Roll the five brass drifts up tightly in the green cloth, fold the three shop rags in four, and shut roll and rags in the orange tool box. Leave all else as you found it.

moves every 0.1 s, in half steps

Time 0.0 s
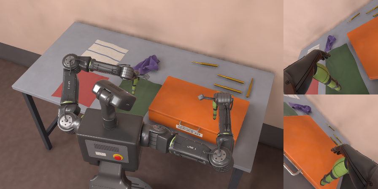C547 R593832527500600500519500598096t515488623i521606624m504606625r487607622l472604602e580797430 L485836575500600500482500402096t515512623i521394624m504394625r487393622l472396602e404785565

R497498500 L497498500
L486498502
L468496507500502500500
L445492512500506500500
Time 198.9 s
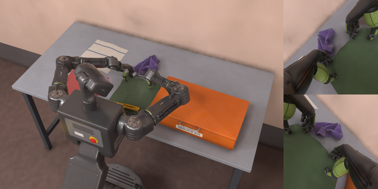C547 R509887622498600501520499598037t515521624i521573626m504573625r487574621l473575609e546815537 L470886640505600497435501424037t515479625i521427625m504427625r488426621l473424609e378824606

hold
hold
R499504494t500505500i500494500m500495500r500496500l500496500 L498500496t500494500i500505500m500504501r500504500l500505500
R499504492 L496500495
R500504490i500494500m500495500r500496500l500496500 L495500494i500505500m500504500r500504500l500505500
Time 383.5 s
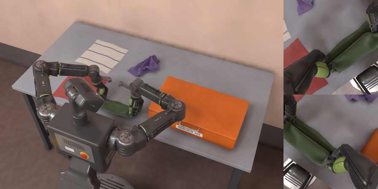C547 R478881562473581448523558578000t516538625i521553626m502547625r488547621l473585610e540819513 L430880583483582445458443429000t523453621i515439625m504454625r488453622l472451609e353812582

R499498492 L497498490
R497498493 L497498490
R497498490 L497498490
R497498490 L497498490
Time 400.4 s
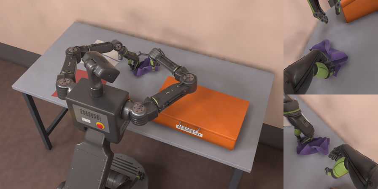C547 R514860639496600501519500598036t514521624i521572625m504572625r487573622l472575609e557810553 L478884663501600496401501488000t515464625i521452625m504449626r487453622l472451609e388826629

L500474497
L500476497
L498482499
L498486499
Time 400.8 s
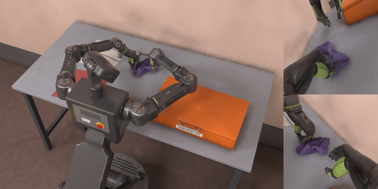C547 R514860638497600501519500598036t514521624i521572625m504572625r487573622l472575609e557810553 L478880663501600496401501488000t515464625i521452625m504449626r487453622l472451609e388824629

hold
hold
hold
hold
L503480500502498497500
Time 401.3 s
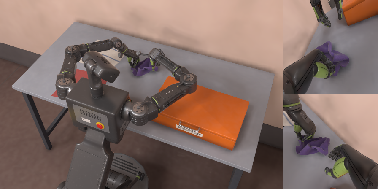C547 R514860639497600501519500598036t514521624i521572625m504572625r487573622l472575609e557810553 L478879663501600496401501488000t515464625i521452625m504449626r487453622l472451609e388824629

L508460503502496494500
L513436506502496490500e499472502
L515420506502494487500
L515412506502494487500
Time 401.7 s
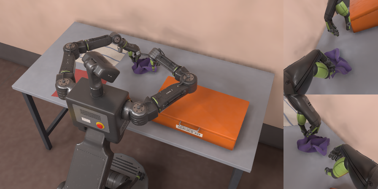C547 R514860639497600501519500598036t514521624i521572625m504572625r487573622l472575609e557809553 L482865665510600498402509484000t515463625i521452625m504449625r487453622l472451609e387819629

L512412504502494487500
L509412504503494485500
L507414505503494485500
L502412504503494482500e483470496
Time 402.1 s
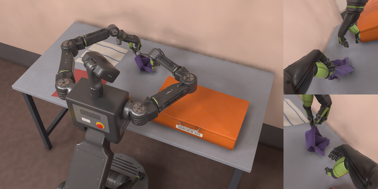C547 R514860639497600501519500598036t514521624i521572625m504572625r487573622l472575609e557810553 L484846666520598501404520480000t515463625i521452625m504449626r487453622l472451609e385813629

L499412502504494481500
L497412498505492479500
L496412499506492477500
L497412500507492476500
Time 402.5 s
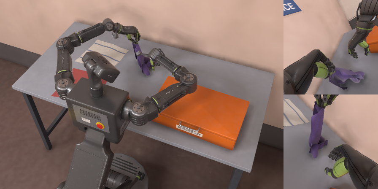C547 R514860638497600501519500598036t514521624i521572625m504572625r487573622l472575609e557810553 L484827667536593507410536476000t514463625i521452625m504449626r487453622l472451609e379808628

L497414500507492476500
L497414498507492476500e480478493
L494412498508492479500
L494412498508492479500
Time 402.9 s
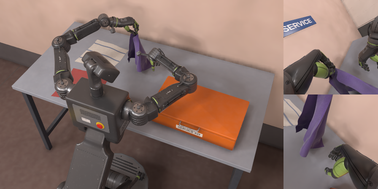C547 R514860639497600501519500598036t514521624i521572625m504572625r487573622l472575609e557810553 L484808667550585514419552474000t514462625i521452625m504449626r487453622l472451609e375804626

L496414499506492477500
L496426499505494479500
L497434498505494482500
L497452498505496486500
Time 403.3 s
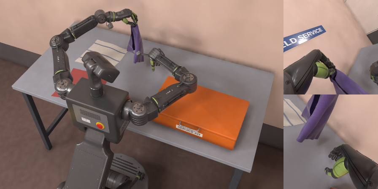C547 R514860639497600501519500598036t514521624i521572625m504572625r487573622l472575609e557810553 L483793668561576520429565472000t514462625i521452625m504449626r487453622l472451609e372801625

L497464498504498491500e493490495
L497480498
hold
hold
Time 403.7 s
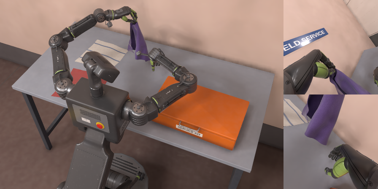C547 R514860639497600501519500598036t514521624i521572625m504572625r487573622l472575609e557810553 L483790668563574521431567473000t514462625i521452625m504449626r487453622l472451609e372799625

hold
hold
hold
hold
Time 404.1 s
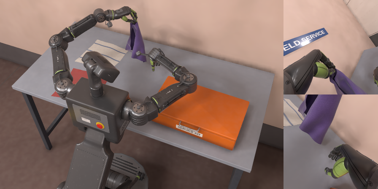C547 R514860639497600501519500598036t514521624i521572625m504572625r487573622l472575609e557810553 L483790668563574521431567473000t514462625i521452625m504449626r487453622l472451609e372799625

hold
hold
hold
hold
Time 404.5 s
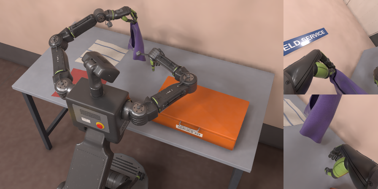C547 R514860639497600501519500598036t514521624i521572625m504572625r487573622l472575609e557810553 L483790668563574521431567473000t514462625i521452625m504449626r487453622l472451609e372799625

hold
hold
hold
hold
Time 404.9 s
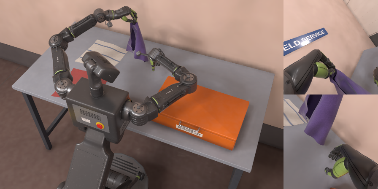C547 R514860639497600501519500598036t514521624i521572625m504572625r487573622l472575609e557810553 L483790668563574521431567473000t514462625i521452625m504449626r487453622l472451609e372799625

hold
hold
hold
hold
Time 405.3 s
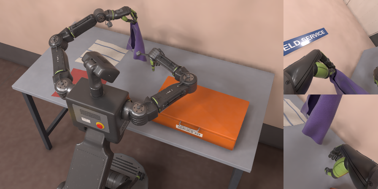C547 R514860639497600501519500598036t514521624i521572625m504572625r487573622l472575609e557810553 L483790668563574521431567473000t514462625i521452625m504449626r487453622l472451609e372799625

hold
hold
hold
hold
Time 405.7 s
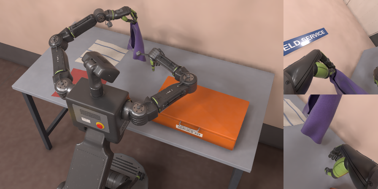C547 R514860639497600501519500598036t514521624i521572625m504572625r487573622l472575609e557810553 L483790668563574521431567473000t514462625i521452625m504449626r487453622l472451609e372799625

hold
hold
hold
hold
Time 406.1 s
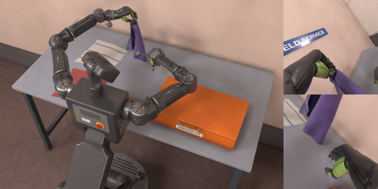C547 R514860639497600501519500598036t514521624i521572625m504572625r487573622l472575609e557810553 L483790668563574521431567473000t514462625i521452625m504449626r487453622l472451609e372799625

hold
hold
hold
hold
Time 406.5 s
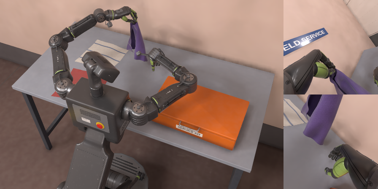C547 R514860639497600501519500598036t514521624i521572625m504572625r487573622l472575609e557810553 L483790668563574521431567473000t514462625i521452625m504449626r487453622l472451609e372799625

hold
hold
hold
hold
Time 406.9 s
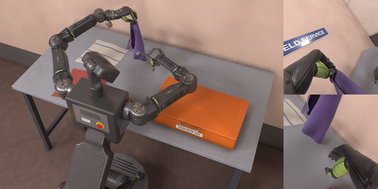C547 R514860639497600501519500598036t514521624i521572625m504572625r487573622l472575609e557810553 L483790668563574521431567473000t514462625i521452625m504449626r487453622l472451609e372799625

hold
hold
hold
hold
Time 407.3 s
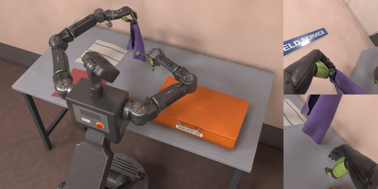C547 R514860639497600501519500598036t514521624i521572625m504572625r487573622l472575609e557810553 L483790668563574521431567473000t514462625i521452625m504449626r487453622l472451609e372799625

hold
hold
hold
hold
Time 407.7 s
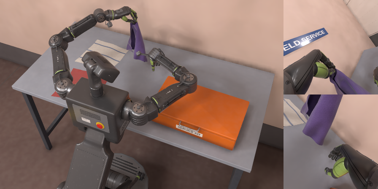C547 R514860639497600501519500598036t514521624i521572625m504572625r487573622l472575609e557810553 L483790668563574521431567473000t514462625i521452625m504449626r487453622l472451609e372799625

hold
hold
hold
hold
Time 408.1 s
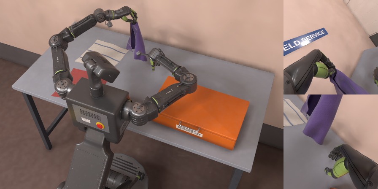C547 R514860639497600501519500598036t514521624i521572625m504572625r487573622l472575609e557810553 L483790668563574521431567473000t514462625i521452625m504449626r487453622l472451609e372799625

hold
R500494493504496501500t501493500i500507500m500507500r500507500l500506500 L502498497499492502500
R499490487509492501500 L505498496495484504500
R499486480514486500500l500506500 L509494494494476505500
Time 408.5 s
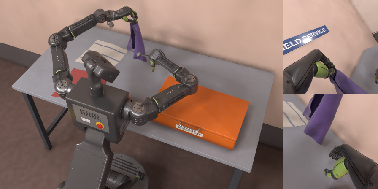C547 R514858637496600505515496599048t515516624i521578625m504578625r487579622l472580609e559810550 L484790668560576524432565465000t514462625i521452625m504449626r487453622l472451609e372797624

R500482476517482500500 L512496494493468507500
R501480474519480501500t500499500 L513496495491464506500
R501480474519480504500 L514496498491464506500
R501482474519480504500 L512496501491464506500
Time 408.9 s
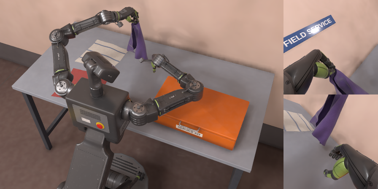C547 R514855632493598518501482598050t515514624i521579625m504579625r487580622l472582609e564812541 L486790668549581533441559445000t514462625i521453625m504448626r487453622l472451609e376788622

R500484476519480501500 L511498498491466506500e540464492
R500482476519480501500 L511496498493466507500
R500480476518480503500e517502451 L511494498491464509500
R500482476519482504500 L511496498490464508500
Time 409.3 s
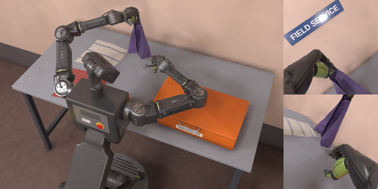C547 R514851628489594531487468594050t515514624i521579625m504579625r487580622l472582609e568814531 L488790669535585539455552427000t513460624i521456624m504447626r487453622l472451609e385781620

R500482476520482502500 L511498498491466506500e557468489
R500482476519480501500 L510494500493466507500
R499482477519480501500 L509496501493464507500
R499486477518480503500 L510500500491464509500
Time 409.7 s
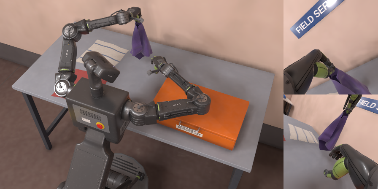C547 R514847624482589542474454585050t515514624i521579625m504579625r487580622l472582609e571815521 L490790669521589540474545414000t513460624i521455624m504447627r487453622l472451609e397775617

R500482476518480503500 L510496500491466509500
R501482478516482502500 L510496500493470507500
R497486483514486500500 L507498500495474504500
R496490488512488501500 L502498501496480502500
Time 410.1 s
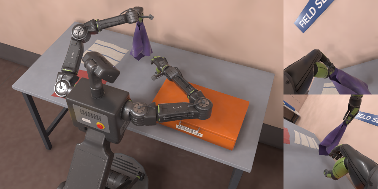C547 R515844620476583550465445575050t515514624i521579625m504579625r487580622l472582609e572815513 L492790669508592538491539408000t513460624i521456624m504447627r487453622l472451609e411772612

R497492490506492502500 L500498500496486502500
R496494495504496501500
hold
hold
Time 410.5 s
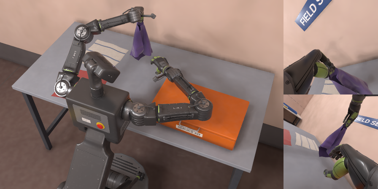C547 R515843619474582552463442573050t515514624i521579625m504579625r487580622l472582609e572814511 L493790669506593537495537407000t513460624i521456624m504447627r487453622l472451609e415772611

hold
hold
hold
hold
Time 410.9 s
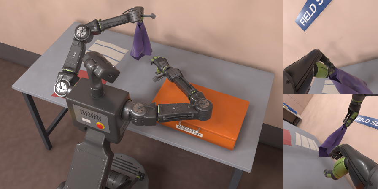C547 R515844619474582552463442573050t515514624i521579625m504579625r487580622l472582609e572814511 L493790669506593537495538407000t513460624i521456624m504447627r487453622l472451609e415772611

hold
hold
R496498499 L494498498
hold
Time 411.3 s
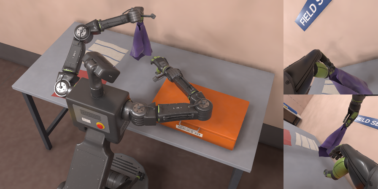C547 R514844619474582552463442573050t515514624i521579625m504579625r487580622l472582609e572814511 L492790669506593537494538407000t513460624i521456624m504447627r487453622l472451609e415772611

R496498499
hold
hold
hold
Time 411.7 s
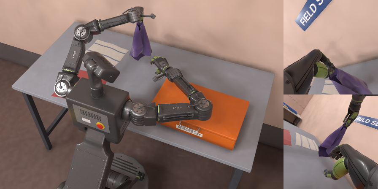C547 R514844619474582551463442573050t515514624i521579625m504579625r487580622l472582609e572814511 L492790669506593537495538407000t513460624i521456624m504447627r487453622l472451609e415772611

hold
hold
hold
hold
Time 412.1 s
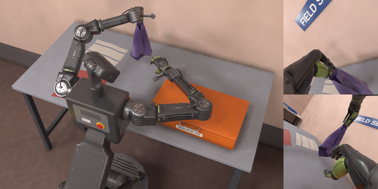C547 R514844619474582551463442573050t515514624i521579625m504579625r487580622l472582609e572814511 L492790669506593537495538407000t513460624i521456624m504447627r487453622l472451609e415772611

hold
hold
hold
hold
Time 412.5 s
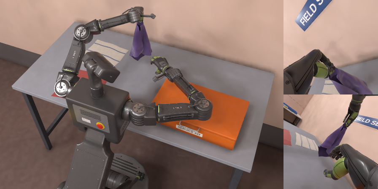C547 R514844619474582551463442573050t515514624i521579625m504579625r487580622l472582609e572814511 L492790669506593537495538407000t513460624i521456624m504447627r487453622l472451609e415772611

hold
hold
hold
hold
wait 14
